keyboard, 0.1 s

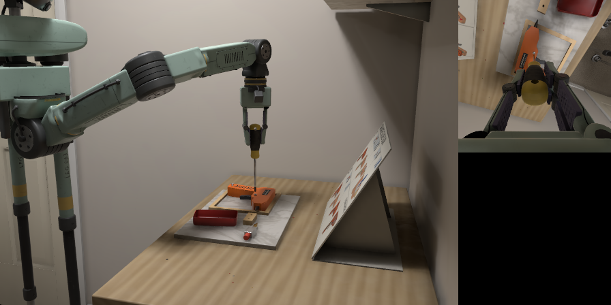R 75 233 1311, 1 100 0, -100 1 -6, 31. Camera 449, 0 21 98, 100 0 0

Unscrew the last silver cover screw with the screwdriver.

> f3 e1 x30
